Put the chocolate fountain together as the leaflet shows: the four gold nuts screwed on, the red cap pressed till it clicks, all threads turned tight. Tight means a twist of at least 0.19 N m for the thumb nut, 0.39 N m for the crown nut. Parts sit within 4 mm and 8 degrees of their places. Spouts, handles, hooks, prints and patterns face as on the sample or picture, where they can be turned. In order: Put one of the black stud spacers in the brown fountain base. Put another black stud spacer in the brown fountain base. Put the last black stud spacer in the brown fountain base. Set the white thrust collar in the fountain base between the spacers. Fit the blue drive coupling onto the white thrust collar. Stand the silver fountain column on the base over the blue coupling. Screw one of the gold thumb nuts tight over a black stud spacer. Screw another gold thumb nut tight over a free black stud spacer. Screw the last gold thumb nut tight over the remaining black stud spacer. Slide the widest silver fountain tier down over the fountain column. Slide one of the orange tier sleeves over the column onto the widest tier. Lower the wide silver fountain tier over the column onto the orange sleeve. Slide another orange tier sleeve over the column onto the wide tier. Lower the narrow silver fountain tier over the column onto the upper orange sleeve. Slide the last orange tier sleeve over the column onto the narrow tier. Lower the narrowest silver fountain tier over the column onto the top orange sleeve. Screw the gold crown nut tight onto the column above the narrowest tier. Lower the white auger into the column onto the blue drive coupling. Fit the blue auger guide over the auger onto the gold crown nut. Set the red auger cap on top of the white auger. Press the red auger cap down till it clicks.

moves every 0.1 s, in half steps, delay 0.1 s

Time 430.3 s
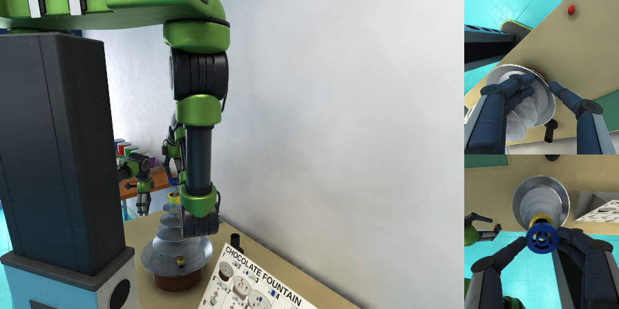C516 R444591476501600499576499435045t500469645i512531647m488531647e476590402 L403642504503597475500525597021t500520645i512481646m488482646e370590420

R496516493
R496526493
R497532494
R499540496
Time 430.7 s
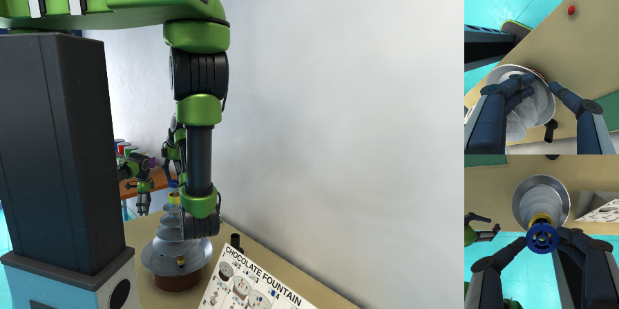C516 R443593476501600499576499435045t500469645i512531647m488531647e477590400 L403642504503597475500525597021t500519645i512481646m488482646e370590420

R500548497
R501550499
R501546499
R500532497
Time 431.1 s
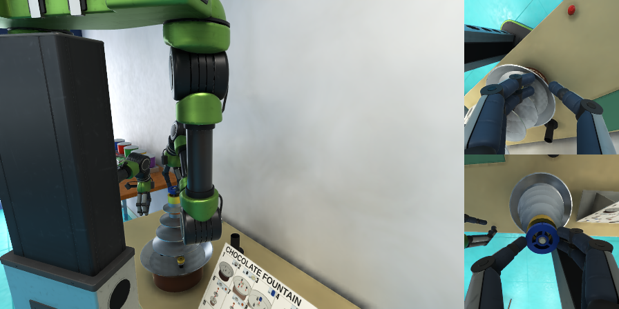C516 R443600475501600499576499435045t500469645i512531647m488531647e478590395 L403642504503597475500525597021t500520645i512481646m488482646e370590420

hold
R500506497
hold
hold
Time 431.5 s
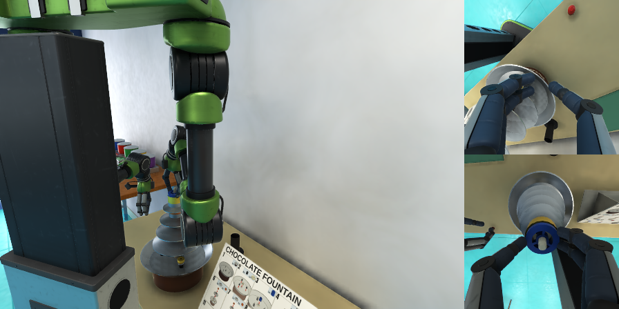C516 R443604475501600499576499435045t500469645i512531647m488531647e479590393 L403642504503597475500525597021t500520645i512481646m488482646e370590420

R500500497t500506499i500493498m500494498 L486512500503496500500t500505500i500495500m500495500
Rt500502500i500498500m500498500 L470528502506492503500
Rt500499500i500501500m500501500 L445554505510486504500
Rt500498500i500503500m500502500 L421574509514482505500
R500498497t500497500i500504500m500504500 L401594512518476507500t500501500
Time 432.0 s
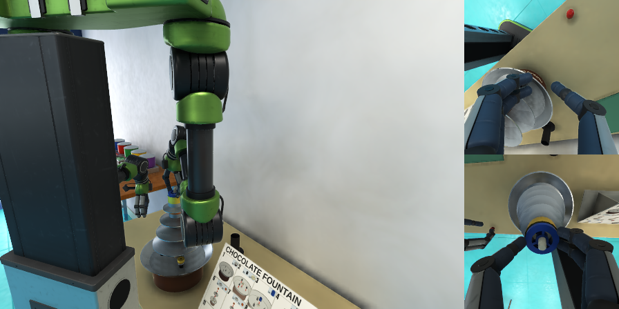C516 R443604475501600499576499435046t500468645i512532647m488531647e479590393 L399646504503597477497523597029t500524645i512477646m488478646e369590419

R500494497t500496500i500504500m500505500 L387610513520472508500
R500478497t500494500i500505500m500506500 L379618513523470508500
R504460501 L377622511523470508500
R526440517499502504500 L387620510524472507500
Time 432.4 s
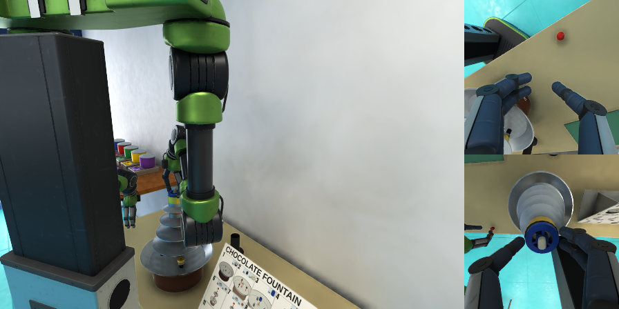C516 R443603475501600499576499435055t500464645i512536647m488536647e479590393 L383662507502599486482514597031t500525645i512476646m488477646e370589414

R554430539497504509500 L403614508523476505500
R588430564497506511500 L431598505518482504500
R613438582497506511500 L460578503
R624448588497508511500 L483550500
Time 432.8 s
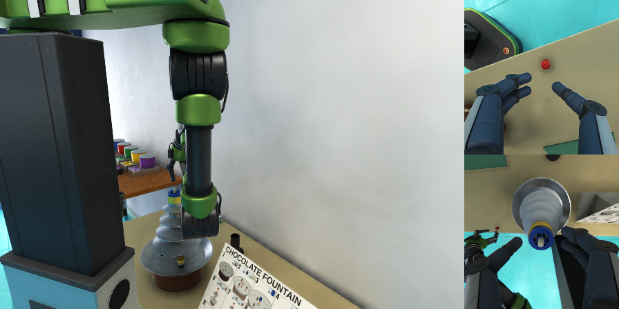C516 R449594480497600498575501434060t500461645i512538647m488538647e477590402 L367680509501600498469503595031t500525645i512476646m488477646e373589414

R621456585496508510500
R601466568497506509500
R576474549499504507500
R546482528
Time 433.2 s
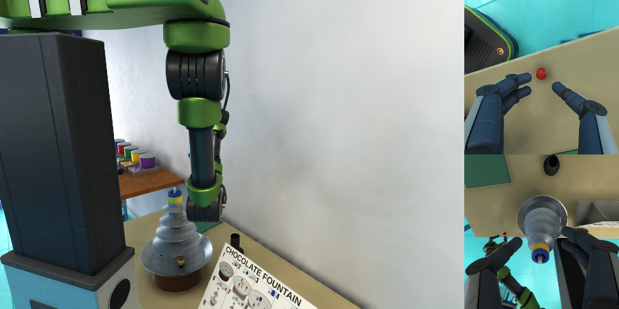C516 R466587492491600496572504431060t500461645i512538647m488538647e480588418 L365686509500600500467500594031t500525645i512476646m488477646e373590416

R523490511
hold
hold
hold
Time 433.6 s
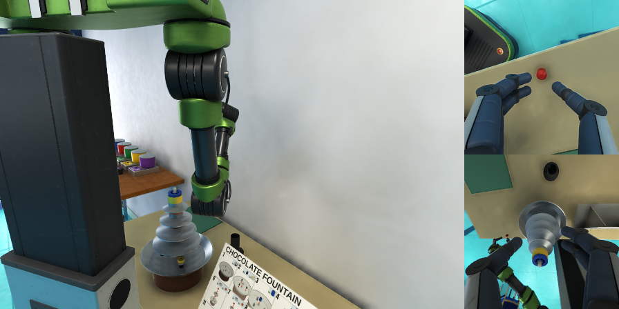C516 R473584497489599496571505430060t500461645i512538647m488538647e482586423 L365686509500600500467500594031t500525645i512476646m488477646e373590416

hold
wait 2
L503500500
hold
hold
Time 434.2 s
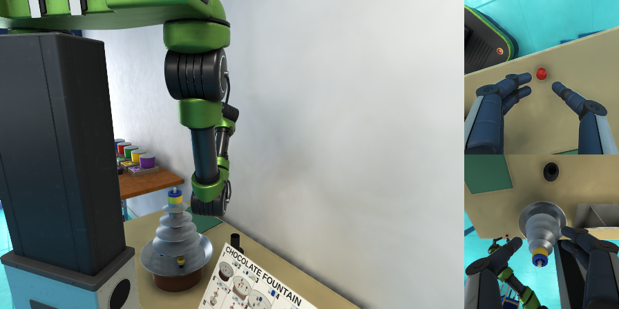C516 R473584497489599496571505430060t500461645i512538647m488538647e482586423 L365686509500600500467500594031t500525645i512476646m488477646e373590416

hold
hold
L497510497t500499500
L496524499t500496499i500503500m500502500
L494542500t500497500
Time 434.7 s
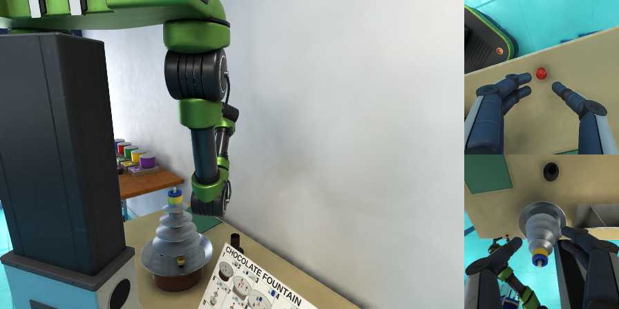C516 R473584497489599496571505430060t500461645i512538647m488538647e482586423 L365687509500600500467500594030t500524645i512476646m488477646e373590416

L496552499i500501500m500501500
L499550499t500495499i500504499m500504499
L499542499t500499500i500501500m500500501
Lt500496499i500504500m500503500
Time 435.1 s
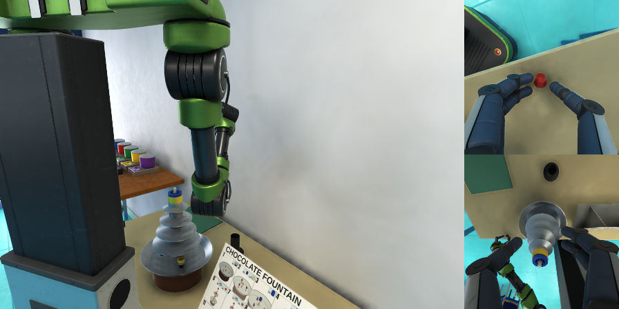C516 R473584497489599496571505430060t500461645i512538647m488538647e482586423 L364695509500600500467500594023t500520645i512479646m488479646e373590421

Lt500501501i500499501m500499501
L500504497t500496499i500502499m500503499
Lt500502501i500499500m500500501
hold
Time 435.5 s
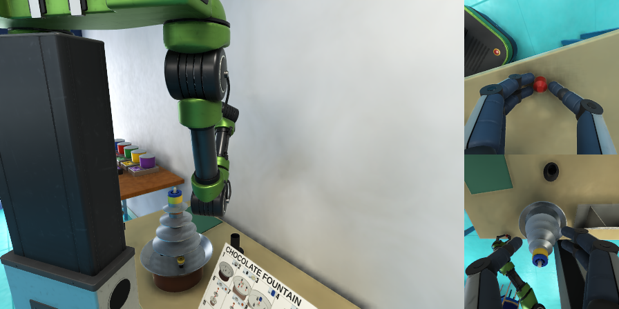C516 R473584497489599496571505430060t500461645i512538647m488538647e482586423 L364697509500600500467500594021t500519645i512481646m488480646e373590423

Li500499501m500500501
Lt500497501i500503501m500504500
Lt500495500i500504500m500506499
L500500500t500495500i500505500m500506500
Lt500494500i500505500m500506500
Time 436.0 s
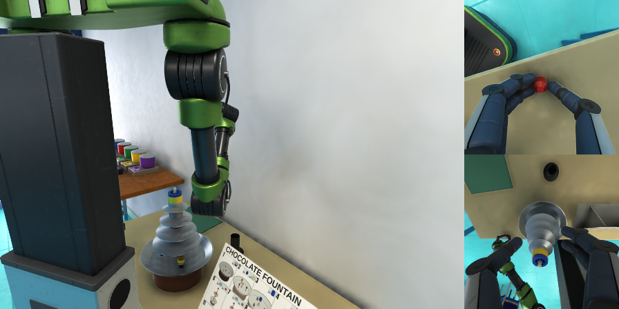C516 R473584497489599496571505430060t500461645i512538647m488538647e482586423 L364697509500600500467500594018t500518646i512482647m488483647e373590423

L500502500t500499500i500505500m500501500
Lt500498499i500501499m500502499
L500498497t500495498i500503499m500505498
L500488497t500491496i500505497m500508497
L500478497t500491496i500506497
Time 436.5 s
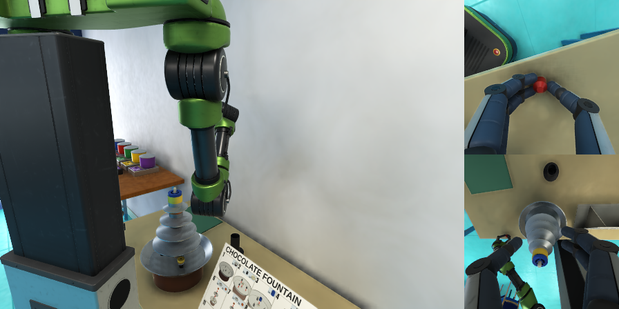C516 R473584497489599496571505430060t500461645i512538647m488538647e482586423 L364697509500600500467500594014t500516646i512485647m488485647e373590423

L500470497i500507498
L500468497t500492497m500508497
hold
hold
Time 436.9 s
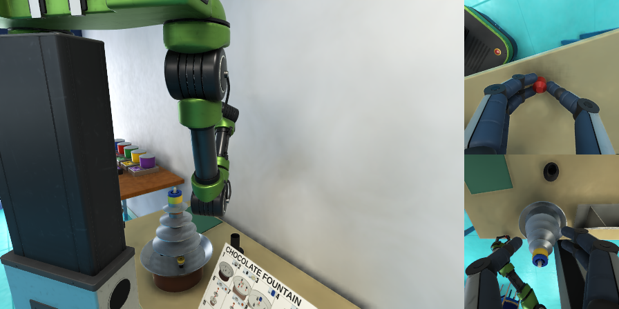C516 R473584497489599496571505430060t500461645i512538647m488538647e482586423 L364694509500600500467500594012t500514645i512485646m488485647e373590420

L500494497
L500496500
Li500507497
Lt500491497
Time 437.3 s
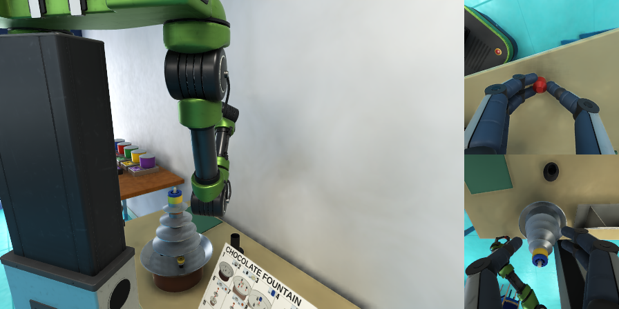C516 R473584497489599496571505430060t500461645i512538647m488538647e482586423 L364692509500600500467500594012t500515645i512485647m488486647e373590419

L500496497m500509497
L503482497
L507462496500502503500
L521430490500504503500
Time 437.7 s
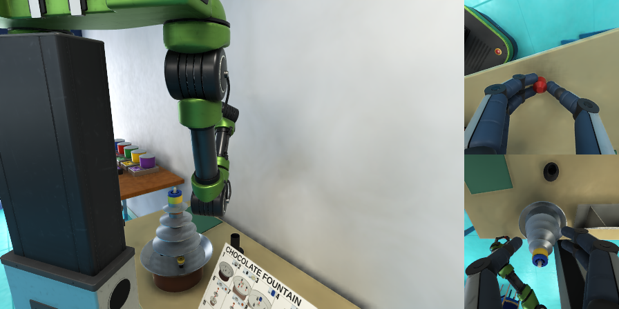C516 R473584497489599496571505430060t500461645i512538647m488538647e482586423 L364692509500600500467500594011t500515645i512486646m488486647e373590419

L538400484500508506500
L561376475499512504500
L579360468499516504500
L593356462499518501500
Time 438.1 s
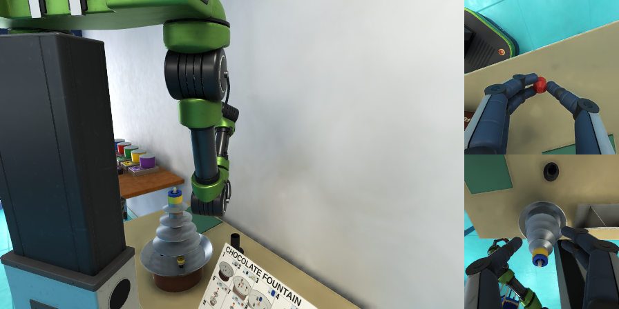C516 R473584497489599496571505430060t500461645i512538647m488538647e482586423 L368681508498600500469499595011t500515645i512486646m488486647e372589411

L599354459497518500500
L601356456499518499500
L604358456497518497500
L607360453497520497500
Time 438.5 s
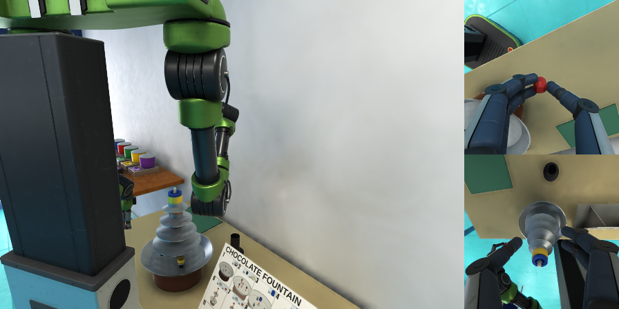C516 R473584497489599496571505430060t500461645i512538647m488538647e482586423 L382659503496600500478499598011t500515645i512486646m488486647e365587403

L607360453497520497500
L608360452497520497500
L608360452497520497500
L610362451499518496500
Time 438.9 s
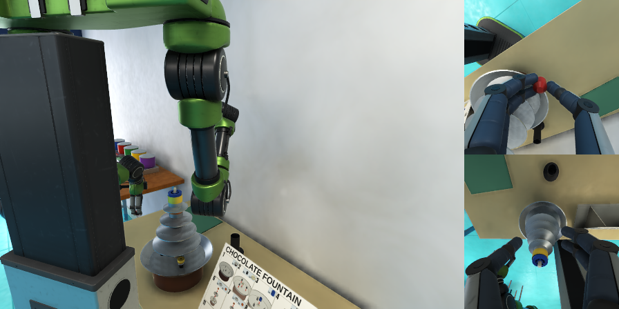C516 R473584497489599496571505430060t500461645i512538647m488538647e482586423 L400635495497600500490500599011t500515645i512486646m488486647e358586405

L610362451499518496500
L610364448500518494500
L610364448501520496500
L611366446501520496500
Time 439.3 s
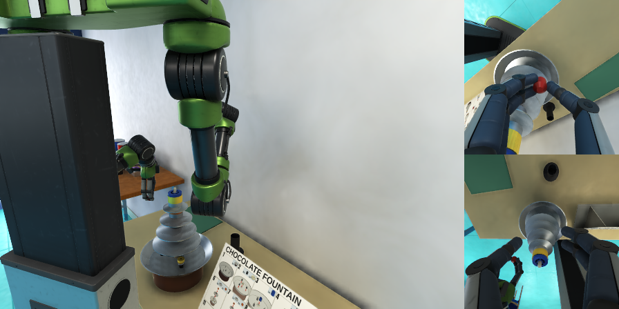C516 R473584497489599496571505430060t500461645i512538647m488538647e482586423 L415616489498600500498500600011t500515645i512486646m488486647e359589415

L614370446500520497500
L615392445499522499500
L608422446496522501500
L580470461
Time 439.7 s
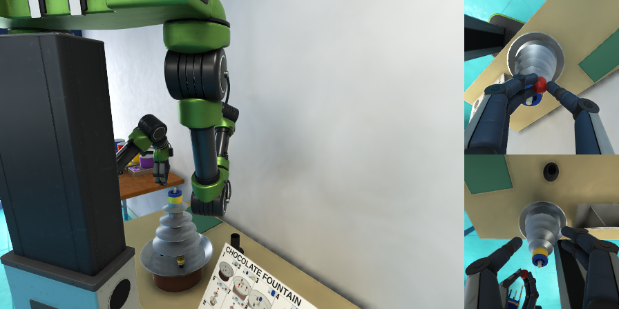C516 R473584497489599496571505430060t500461645i512538647m488538647e482586423 L434593480500600501510499599011t500515645i512486646m488486647e373590428

L546508475497510503500
L518522487
L503518494
L500508497499502499500
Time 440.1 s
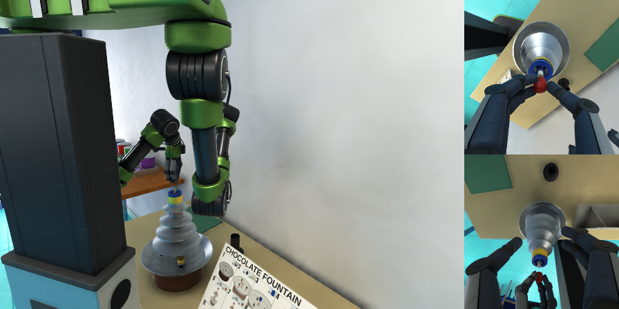C516 R474584497489599496571505430060t500461645i512538647m488538647e482586423 L444591476499600500517500598011t500515645i512486646m488486647e381590431

hold
hold
hold
L497508500
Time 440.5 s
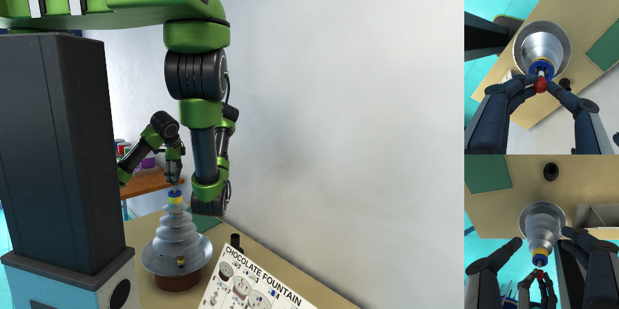C516 R473584497489599496571505430060t500461645i512538647m488538647e482586423 L444592475499600499518501598011t500515645i512486646m488486647e380590431

L493516501
L493524501
L494526500
L497528500
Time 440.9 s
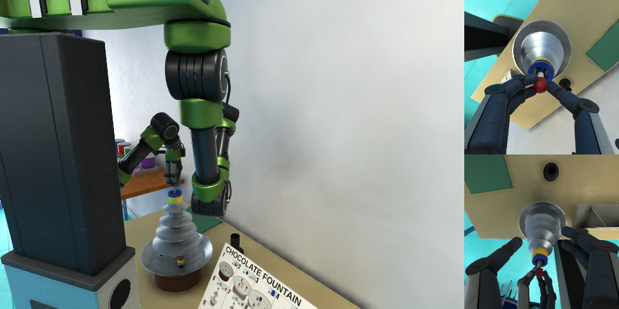C516 R474584497489599496571505430060t500461645i512538647m488538647e482586423 L444594476499600499518501598011t500515645i512486646m488486647e379590431

L499526499
L499520499
hold
hold
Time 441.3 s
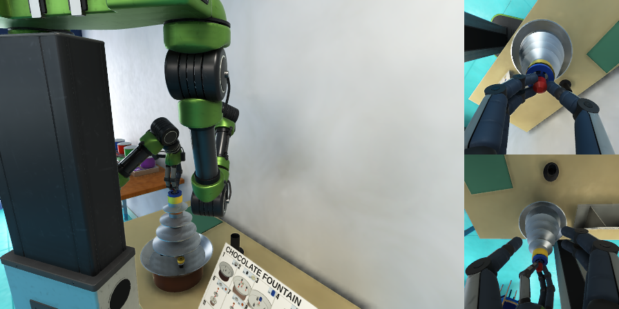C516 R473584497489599496571505430060t500461645i512538647m488538647e482586423 L444598476499600499518501598011t500515645i512486646m488486647e376590429

L500500497
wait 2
Lt500495499i500503499m500504499
L499502499t500499500i500501500m500501500
Lt500502500i500499500m500499500
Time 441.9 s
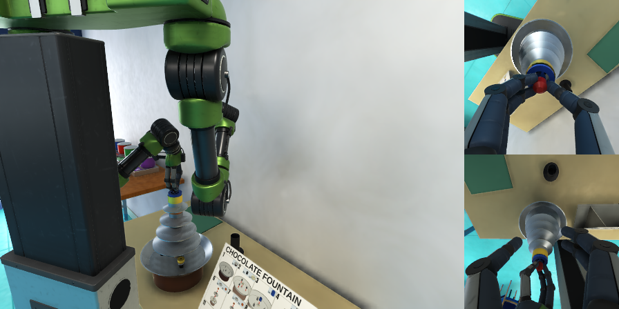C516 R474584497489599496571505430060t500461645i512538647m488538647e482586423 L444599476499600499518501598012t500515645i512486646m488486647e376590429

L499500499t500503500i500497500m500497500
Lt500504500i500496500m500496500
L499496499t500504500i500496500m500496500
L499486499m500496500
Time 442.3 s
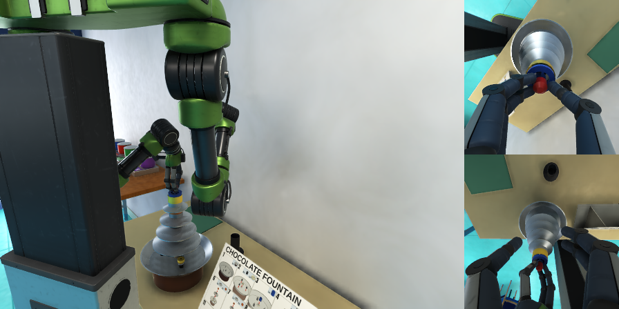C516 R473584497489599496571505430060t500461645i512538647m488538647e482586423 L444599476499600499518501598018t500519646i512483646m488483647e376590429

L499478499501500499500
L500472497i500499500
L499470496
L500478497501500499500i500499500
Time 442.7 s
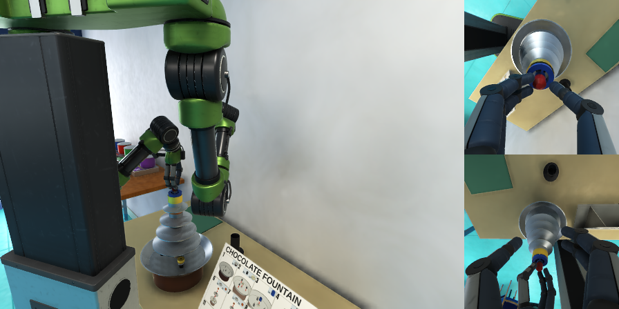C516 R474584497489599496571505430060t500461645i512538647m488538647e482586423 L444596476500600500518501598023t500521646i512481646m488480647e377590430

L499486499
hold
hold
hold
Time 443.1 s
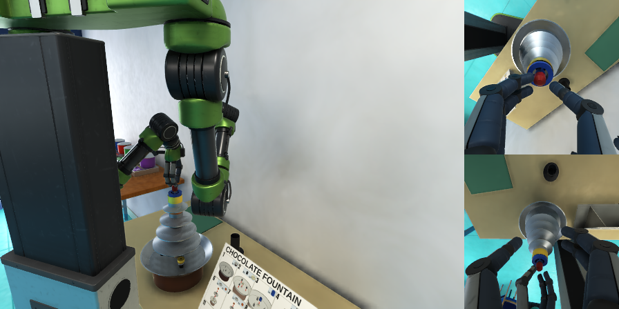C516 R474584497489599496571505430060t500461645i512538647m488538647e482586423 L444594476500600500518500598024t500521646i512480646m488480647e378590430

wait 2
Lt500495500i500504500m500506500
hold
Lt500495500i500504500
Lt500495500i500505500m500506500
Lt500495500m500505500
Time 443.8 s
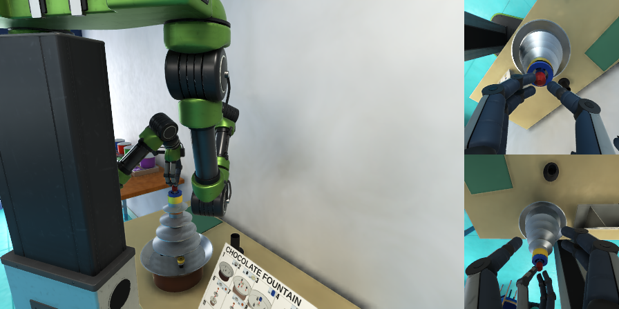C516 R474584497489599496571505430060t500461645i512538647m488538647e482586423 L444594476500600500518500598015t500516646i512483646m488485647e378590430

Li500504500
Lt500499500i500502500m500501500
Lt500495498i500503499m500505498
Lt500499500i500503500m500501500
Lt500496499i500502500m500503499
Lt500494497i500505498m500505498
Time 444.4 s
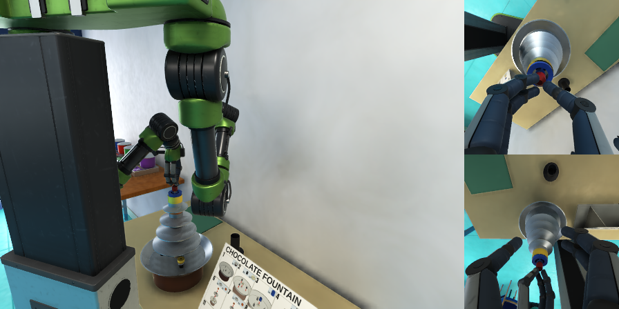C516 R474584497489599496571505430060t500461645i512538647m488538647e482586423 L444594476500600500518500598004t500510645i512488646m488490646e378590430

Lt500501500i500501500m500499500
L499502499t500503501
L499504499
L497510497i500499501
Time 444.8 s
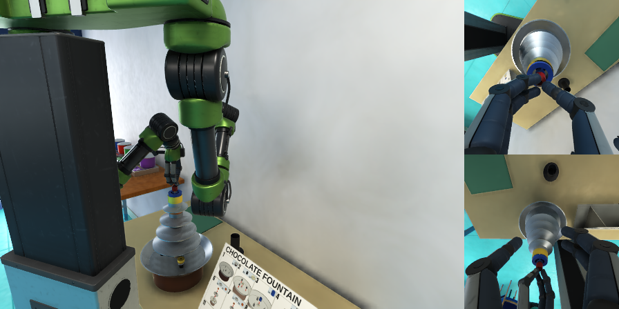C516 R474584497489599496571505430060t500461645i512538647m488538647e482586423 L444594476500600500518500598001t500510645i512491646m488491646e378590430

L497514497
L497520497
L500524497
L499528499
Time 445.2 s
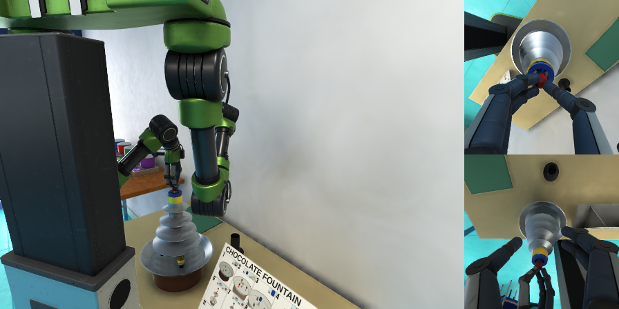C516 R473584497489599496571505430060t500461645i512538647m488538647e482586423 L444596476500600500518500598004t500511645i512489647m488489647e377590430

L499532499t500501501
L499532499t500500501i500503499m500502499
Lt500497499i500506498m500505498
hold
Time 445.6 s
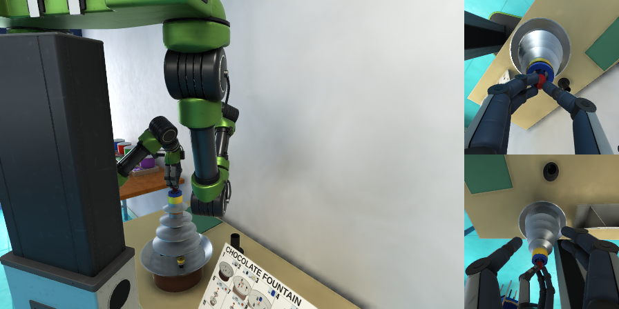C516 R473584497489599496571505430060t500461645i512538647m488538647e482586423 L444596476501600501518499598004t500510644i512488647m488488646e376590430

Lm500505499
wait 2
L497532497
L497534497
hold
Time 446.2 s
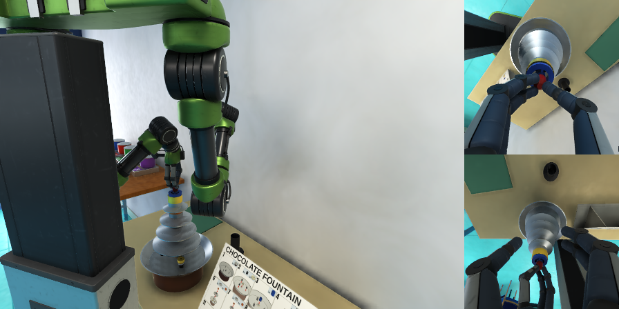C516 R473584497489599496571505430060t500461645i512538647m488538647e482586423 L444597476501600501518499598004t500509643i512488646m488488646e376590429

hold
L497534500
hold
hold
hold
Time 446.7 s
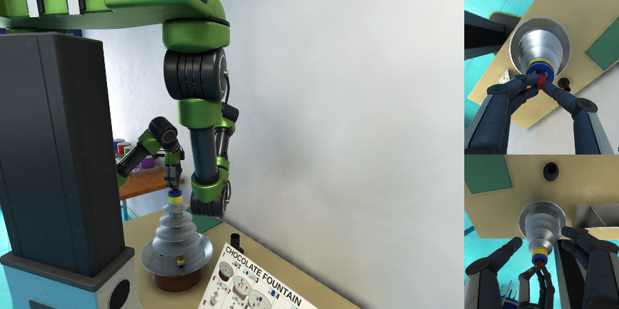C516 R473584497489599496571505430060t500461645i512538647m488538647e482586423 L444597476501600501518499598004t500510643i512488646m488488646e376590429

L497526497
L497518497
L497510497
L499504499
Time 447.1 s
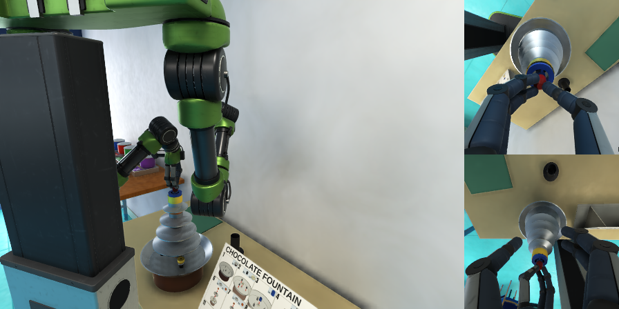C516 R473584497489599496571505430060t500461645i512538647m488538647e482586423 L444597476501600501518499598004t500510643i512488646m488488646e376590430

L497502497
hold
hold
hold
